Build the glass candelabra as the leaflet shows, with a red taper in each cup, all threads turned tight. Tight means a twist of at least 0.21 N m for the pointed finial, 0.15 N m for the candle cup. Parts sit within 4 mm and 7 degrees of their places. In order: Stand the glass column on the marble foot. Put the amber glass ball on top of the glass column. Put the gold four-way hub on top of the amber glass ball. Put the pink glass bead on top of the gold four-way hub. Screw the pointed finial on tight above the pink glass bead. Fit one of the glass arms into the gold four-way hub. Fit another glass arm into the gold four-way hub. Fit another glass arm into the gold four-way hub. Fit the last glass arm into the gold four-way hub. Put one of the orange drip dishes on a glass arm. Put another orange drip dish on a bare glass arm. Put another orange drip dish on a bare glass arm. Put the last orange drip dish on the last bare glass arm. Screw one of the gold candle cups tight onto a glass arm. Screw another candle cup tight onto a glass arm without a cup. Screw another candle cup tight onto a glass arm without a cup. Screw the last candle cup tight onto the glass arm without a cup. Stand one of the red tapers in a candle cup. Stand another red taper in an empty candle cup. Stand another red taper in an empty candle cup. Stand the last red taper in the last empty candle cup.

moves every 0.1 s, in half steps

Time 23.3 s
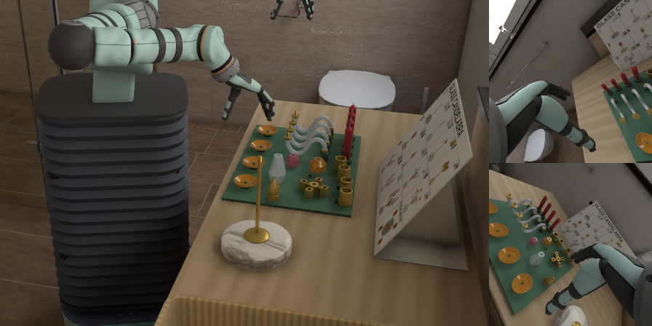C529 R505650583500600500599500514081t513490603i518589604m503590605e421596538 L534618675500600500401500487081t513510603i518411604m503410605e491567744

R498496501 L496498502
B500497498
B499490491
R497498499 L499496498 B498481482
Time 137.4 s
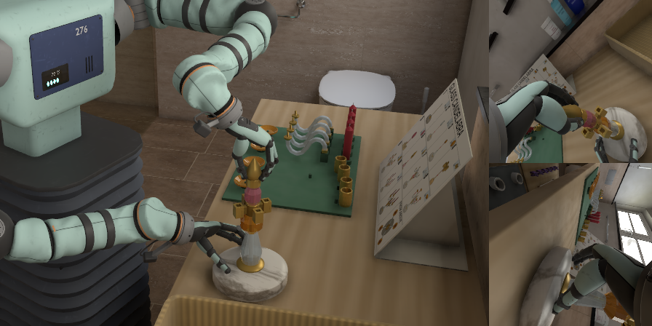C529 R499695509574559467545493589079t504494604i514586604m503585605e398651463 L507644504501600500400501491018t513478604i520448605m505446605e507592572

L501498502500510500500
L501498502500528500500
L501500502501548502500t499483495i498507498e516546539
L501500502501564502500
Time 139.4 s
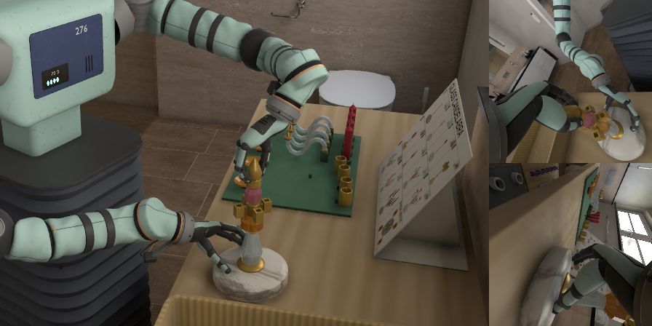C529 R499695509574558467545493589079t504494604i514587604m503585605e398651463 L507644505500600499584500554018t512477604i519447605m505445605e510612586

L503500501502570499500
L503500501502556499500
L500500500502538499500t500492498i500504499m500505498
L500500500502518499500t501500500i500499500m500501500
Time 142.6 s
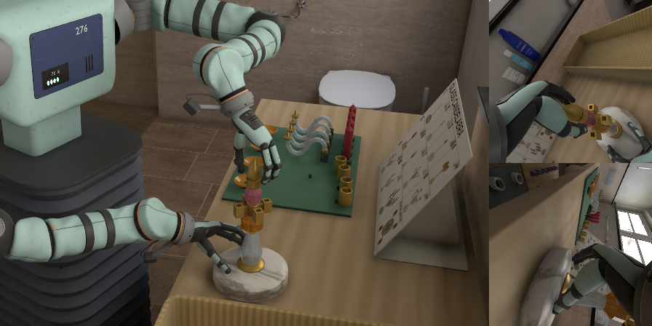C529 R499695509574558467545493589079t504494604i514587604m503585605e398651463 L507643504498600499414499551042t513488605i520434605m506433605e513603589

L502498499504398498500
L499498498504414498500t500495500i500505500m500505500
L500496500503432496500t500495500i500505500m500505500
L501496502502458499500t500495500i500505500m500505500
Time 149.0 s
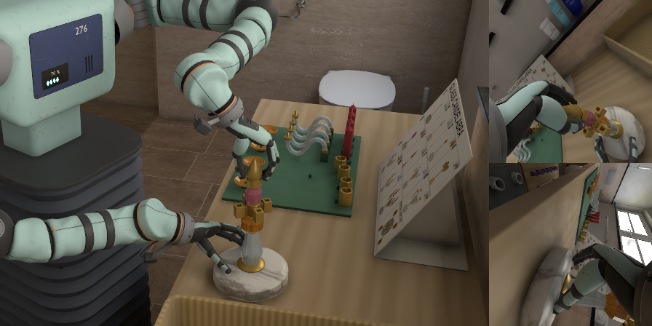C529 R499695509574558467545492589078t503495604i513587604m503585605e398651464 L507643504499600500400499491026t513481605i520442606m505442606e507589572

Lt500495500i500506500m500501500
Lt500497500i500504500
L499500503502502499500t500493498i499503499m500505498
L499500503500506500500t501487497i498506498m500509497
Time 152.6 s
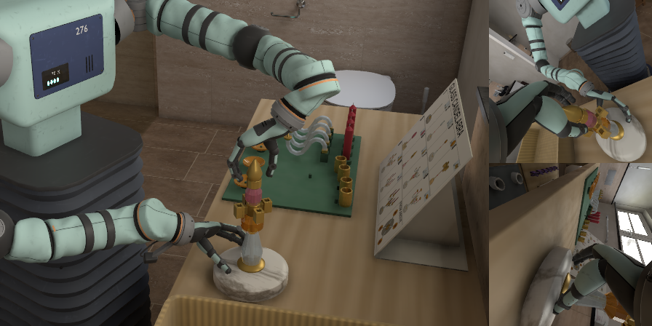C529 R499695509574558468545492589079t503494603i513587604m503585605e398651464 L507643505499600500598500520044t513489605i520433605m505432606e507606573

Lt500499500
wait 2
L501498502498486501500
L501498502498468501500
L501498502500440500500
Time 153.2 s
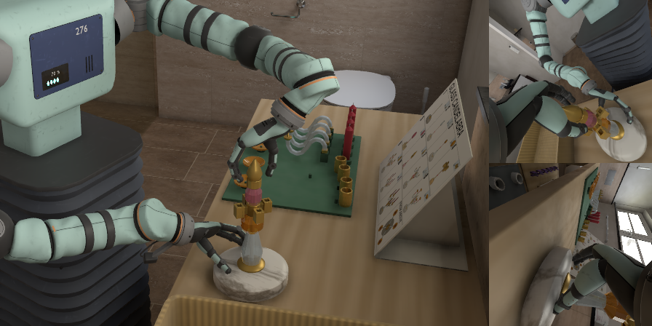C529 R499695509574558468545492589079t503495603i513587604m503585605e398651464 L507643505499600500595501531044t513489605i520433605m505432606e508608577

L501498502502414499500
L501498502500402500500
L500498500498398501500
L498498501498398501500
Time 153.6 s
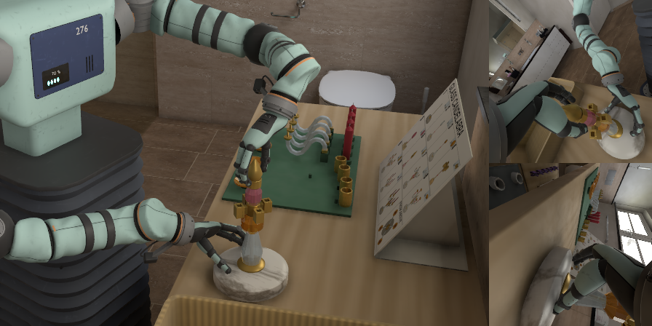C529 R499695509574558467545493589079t503494603i513587604m503585605e398651464 L507644505500600501552499585044t513489605i520433605m505432606e513611594

L498498501498398501500e510488546
L499498498498400501500
L499498498498400501500
L499496498500400500500
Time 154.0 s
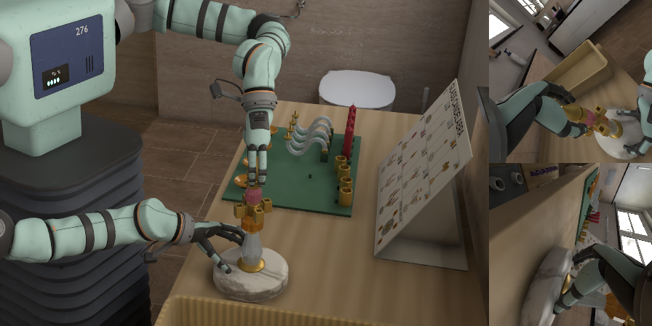C529 R499695509574558468545492589079t503494603i513587604m503585605e398651463 L507644505499600500478499598044t513489605i520433605m505432606e515606600

L499496498500400500500
L499498498500398500500
L501498497502398499500t500497500i500503500m500504499
L502498499502398499500t500495500i500505500m500506499
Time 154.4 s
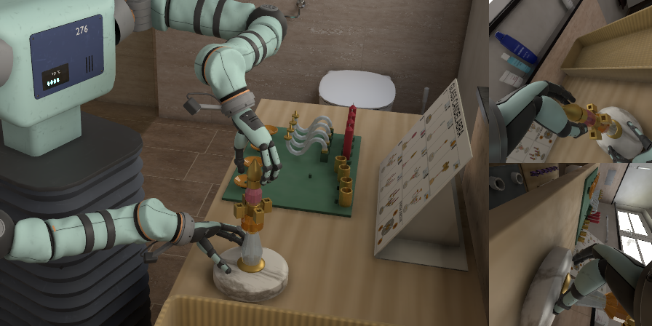C529 R499695509574558468545492589079t503494603i513587604m503585605e398651463 L507644504498600499416499555043t513488605i520434605m505433606e513599588

L500498500502402499500i500505500
L500496500504418498500t500495500i500505500m500505500
L500496500504438498500t500496500i500505500m500504500
L501496502502466499500t500496500i500505500m500504500
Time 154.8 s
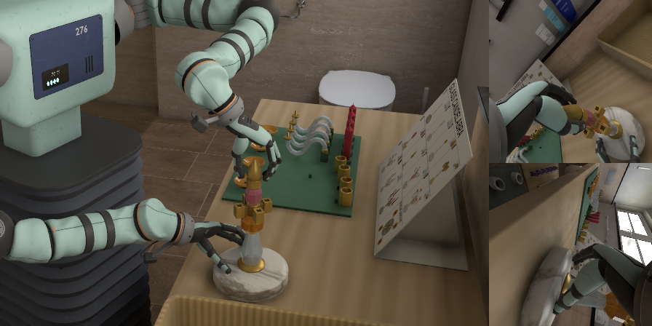C529 R499695509574558468545492589079t503494603i513587604m503585605e398651463 L507644504499600499400499496030t513483605i520440605m505440605e508589574

Lt500496500i500505500m500504500
L501498502t499496500i500505500m500504500
L500498500501502502500t499495500i500501500m500504500
L500498500t500499500i499501500m501500500
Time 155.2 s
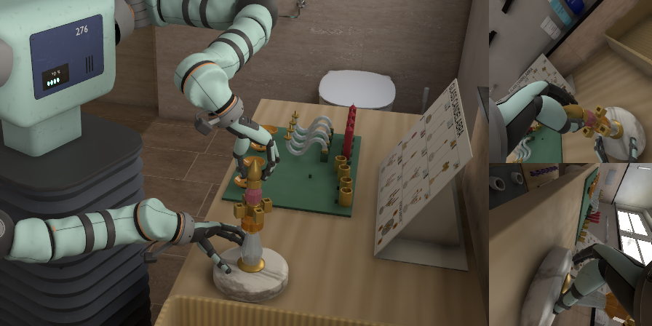C529 R499695509574558467545493589079t503494603i513587604m503585605e398651463 L507643504499600500400499491023t513480605i521444606m505443605e507588572

L500498500500506500500t501493498i499504499m500503499
L498498501500520500500t501487496i499508498m500506498
L499498503500536500500i499507498
L501498502500556500500i499508498m500507498e520546548
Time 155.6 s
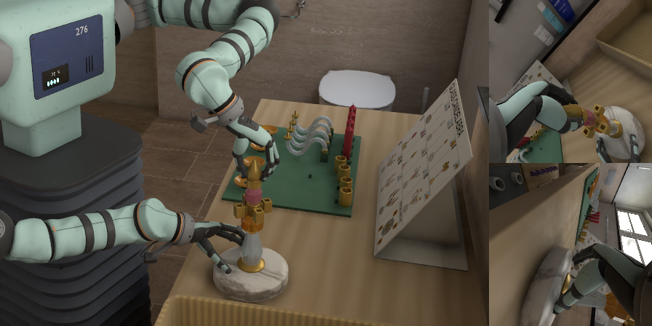C529 R499695509574558468545492589079t503494603i513587604m503585605e398651463 L507643504499600500400499506021t513477604i520444605m505443605e509591576

L501498502500572500500
L499498503498578501500t501488497
L499498503498578501500t501486496i499508498m500507497
L499498503498578501500t501484496i499509498m500508497
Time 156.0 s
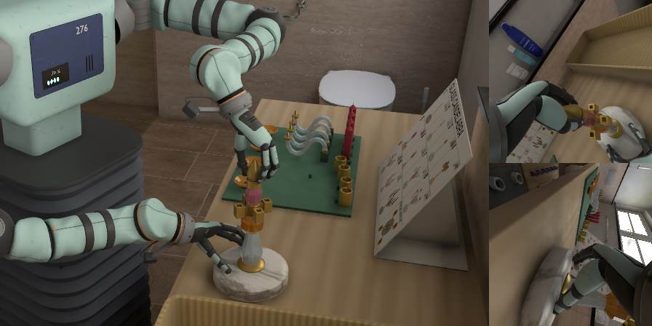C529 R499695509574558467545493589079t503494603i513587604m503585605e398651464 L507644504499600500419499559020t514477604i520445605m505444605e513602589

L498498501498578501500t500484495i499510497m500509496
L498498501498578501500
L501498502498578501500i498509497
L501496502498578501500m499509497
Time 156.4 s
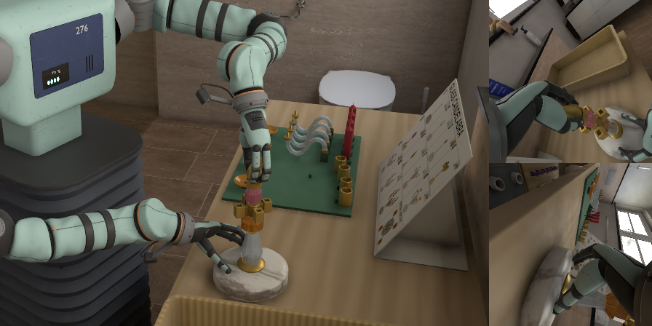C529 R499695509574558468545492589079t503494603i513587604m503585605e398651464 L507644504499600500467500594020t513477604i521446605m506444605e514607599

L499496503498578501500
L500498500498578501500
L500498500500578500500
L501496502500578500500e493516465
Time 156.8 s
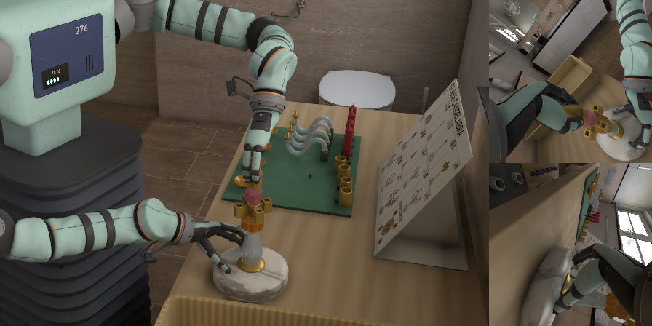C529 R499695509574558467545493589079t503494603i513587604m503585605e398651464 L507644505500600500525500597020t513477604i520445605m505444605e514609599

L500496500501580502500
L500498500501580502500
L500498500500578500500
L500496500500578500500
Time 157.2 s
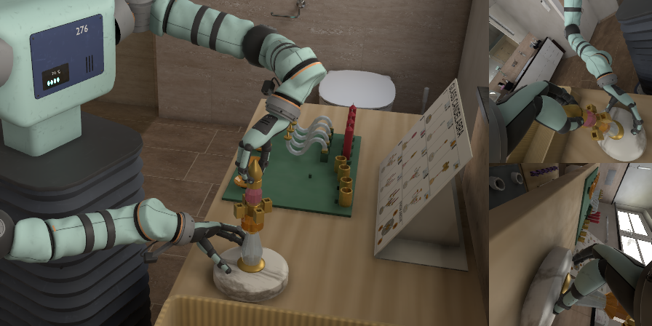C529 R499695509574558467545492589079t503494603i513587604m503585605e398651464 L507644505499600499575501566019t514477604i520445605m505444605e511611588

L498496501500576500500
L498496501500564500500
L500496500502548499500t500488497i499507498m500506498
L498496501502528499500t500496499i500502499m500502499
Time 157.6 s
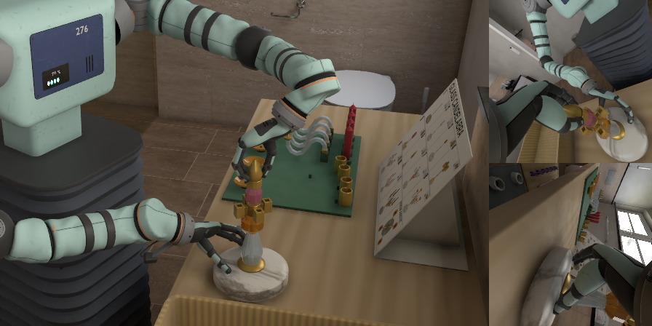C529 R499695509574558467545492589079t503494603i513587604m503585605e398651464 L507644505499600499597501523020t514477604i520445605m505444605e507607575

Lt500501500i500499500m500499500
Lt500501500i500498500
Lt500501500i500498500m500498500
Lt500501500i500498500m500497500
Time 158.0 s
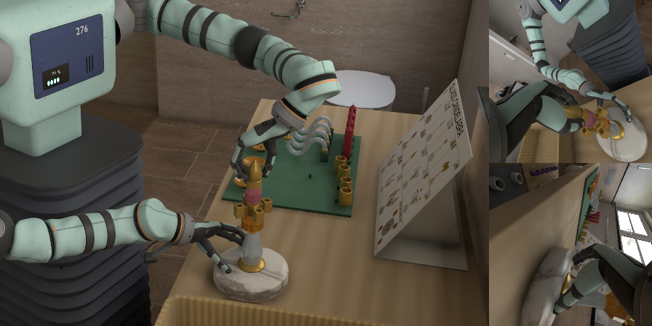C529 R499695509574558468545492589079t503494603i513587604m503585605e398651464 L507644505499600499598501519025t514480604i520443605m504442605e507606574

Lt500505500i500494500m500494500
Lt499510500i500490500m500491500
Lm501493500
Lt499505500
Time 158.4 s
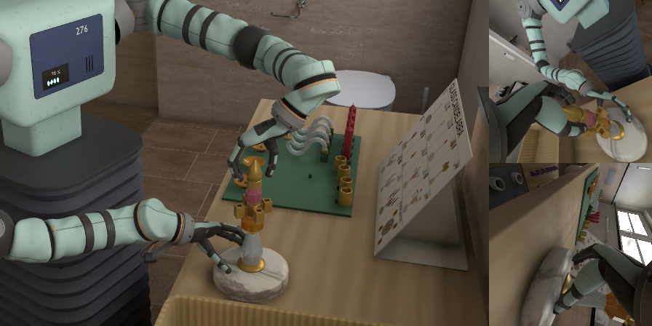C529 R499695509574558468545492589079t503494603i513587604m503585605e398651464 L507644505499600500598501519042t513489604i520434605m505434605e507606574

Lt500501500
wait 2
L500498500500498500500
L500498500500488500500
L501498502502470499500
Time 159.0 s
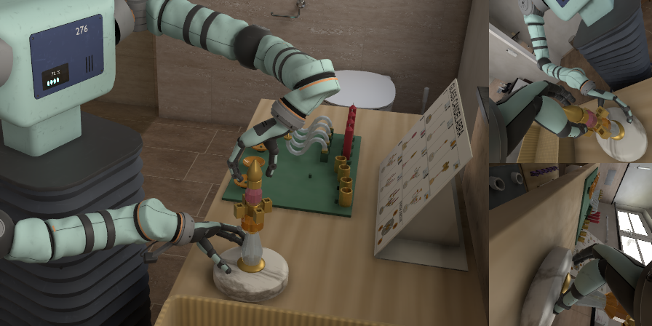C529 R499695509574558468545492589079t503495603i513587604m503585605e398651464 L507644505499600500597501526043t513489604i520433605m505433605e507607575

L501498502502440499500
L501498502500412500500
L501498502500400500500
L500498500498400501500
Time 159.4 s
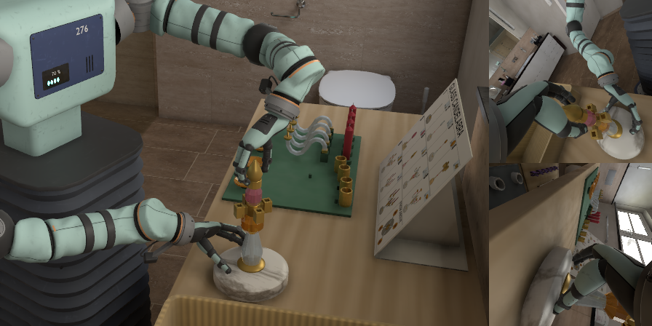C529 R499695509574558467545493589079t503494603i513587604m503585605e398651463 L507643505500600501560499580043t513489604i520433605m506433605e512610590

L498498501498400501500
L498498501498398501500
L499498498498400501500
L499498498500400500500e503480501
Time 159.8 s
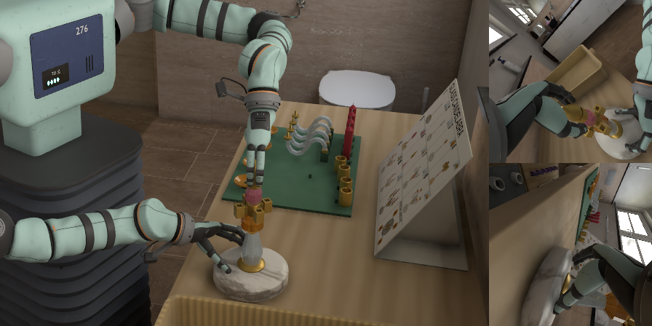C529 R499695509574558468545492589079t503494603i513587604m503585605e398651463 L507644505499600501488499599043t513489604i520433605m506433605e515606600

L499498498500400500500
L499498498500398500500
L499498498502398499500
L501498497501398497500t500497500i500503500m500503500
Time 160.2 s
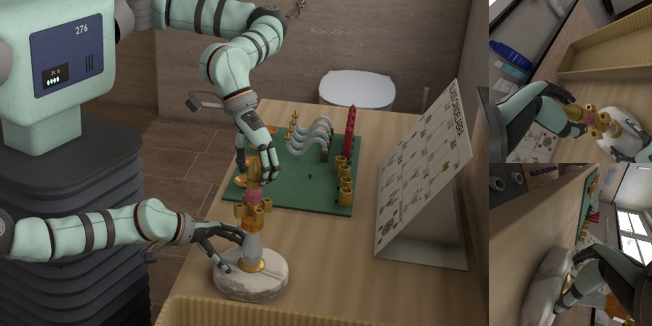C529 R499695509574558468545492589079t503494603i513587604m503585605e398651464 L507644504498600500422499563043t513489604i520433605m506433605e514601592

L502498499501398497500t500494500i500505500m500505500
L500498500504402498500i500505500m500505500
L500496500504420498500t500495500i500505500m500505500
L500496500504440498500t500496500i500505500m500505500
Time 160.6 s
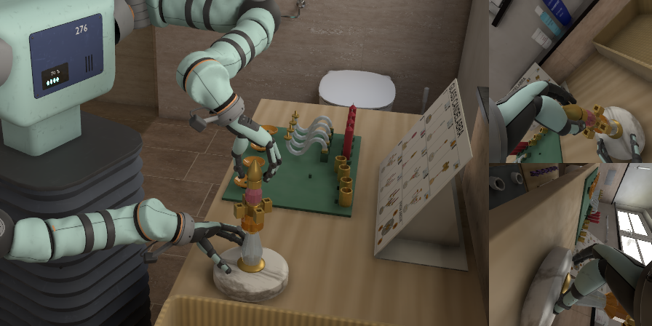C529 R499695509574558468545492589079t503495603i513587604m503585605e398651464 L507644504499600499400499501031t513483604i520439605m506439605e509591576

L501496502502466499500t500496500i500505500m500505500
Lt500496500i500505500m500505500
L501498502t500496500i500505500m500505500
Lt500498500i500505500m500501500
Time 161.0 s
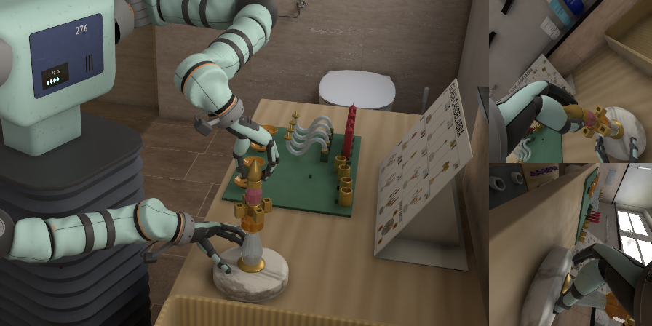C529 R499695509574558467545493589079t503495603i513587604m503585605e398651464 L507643504500600500400500492023t513480605i520444606m506444606e507588572

L500498500500502500500t500497499i499502499m500502499
L498498501500506500500t500490498i499504499m500505498
L498498501500520500500t501483495i499507497m499508496
L500498500500536500500t501483495i499508497m499509496
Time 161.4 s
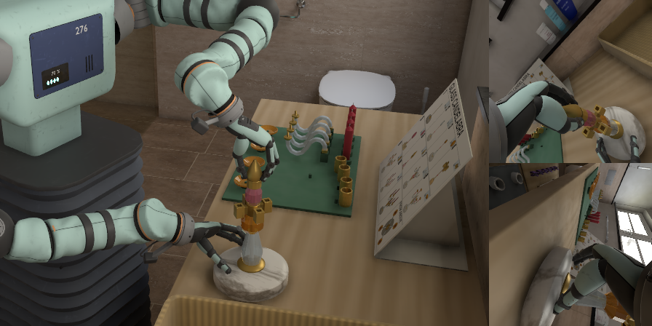C529 R499695509574558468545492589079t503495603i513587604m503585605e398651464 L507644504500600500400500503020t513477604i520445605m505444605e508589574

L501498502500556500500t501483495i499509497m500510496
L499496503500572500500
L501496502498578501500
L501496502498578501500
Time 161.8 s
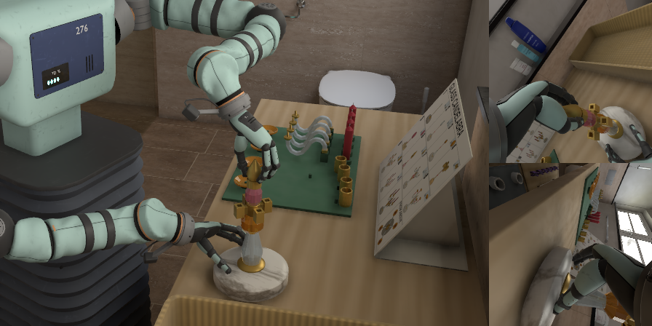C529 R499695509574558467545493589079t503494603i513587604m503585605e398651464 L507644504499600500416499554020t514477604i521445605m506444605e512598586

L499496503500578500500
L498496501500578500500
L498496501498578501500
L499496503499578503500
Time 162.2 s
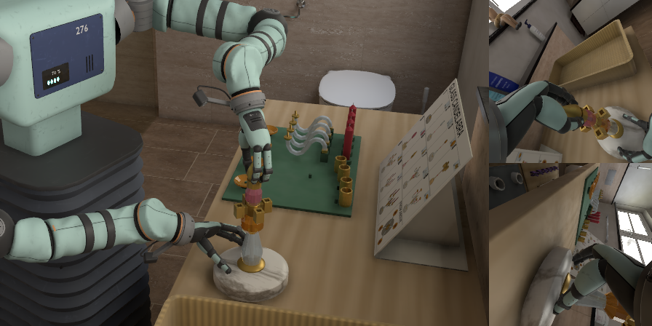C529 R499695509574558467545493589079t503494603i513587604m503585605e398651464 L507644504500600501460499592019t514477604i521445605m506444605e514604597

L501496502499578503500
L500496500498578501500
L498496501498578501500e496522497
L501496502499578503500
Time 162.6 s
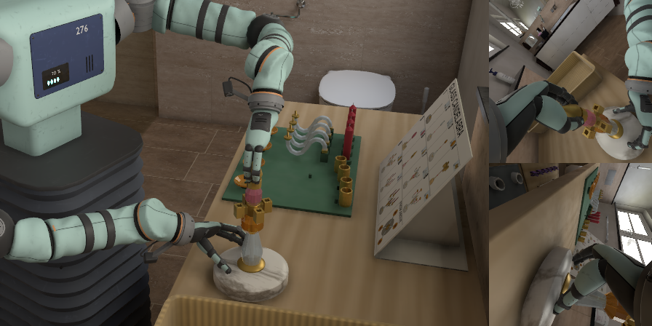C529 R499695509574558468545492589079t503494603i513587604m503585605e398651464 L507644505500600500519500598019t514477604i521445605m506444605e514608600

L500496500501578502500
L500496500500580500500
L499496503498580501500
L499496503498578501500
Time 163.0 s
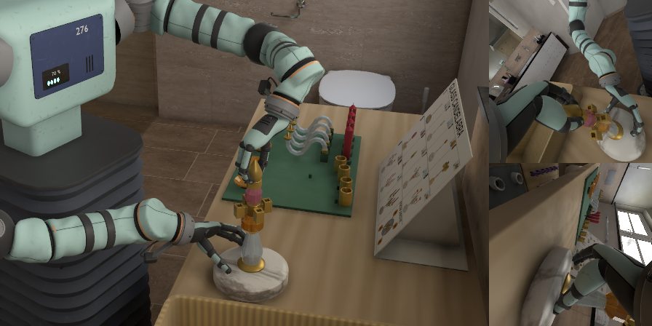C529 R499695509574558468545492589079t503494603i513587604m503585605e398651464 L507644505499600500571501570019t513477604i521445605m506444605e512610591

L500496500499578498500
L500496500499576498500
L498496501500562500500
L498496501502546499500t500488497i499506499m499507498
